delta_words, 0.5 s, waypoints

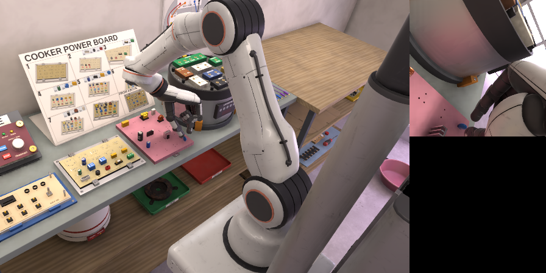R 39 736 906, 28 93 -25, 76 -6 65, 2, tips 21 50 176, 23 83 178, 9 62 105, -14 57 94, -30 56 84. Base. Camera 780, 9 64 77, 99 -15 0

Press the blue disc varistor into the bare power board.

R left 1 down 4 ccw 1 open 1t500500500i500500500m500500500r500500500l500500499 B500500500
